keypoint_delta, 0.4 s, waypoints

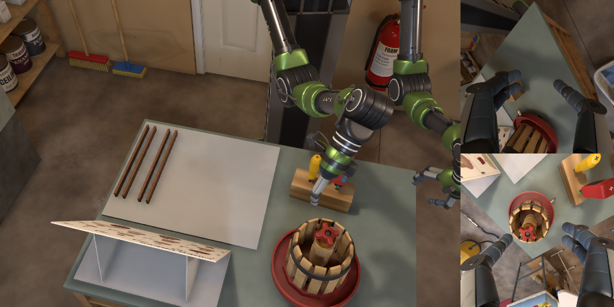R 230 878 563, 0 100 0, 70 0 71, 80, tips 0 -49 145, 12 47 147, -12 48 147. L 569 1088 691, -29 89 36, 52 46 -72, 52, tips 0 35 146, 12 -33 146, -12 -34 147. Base. Camera 1233, 0 80 60, 100 0 0

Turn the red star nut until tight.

done
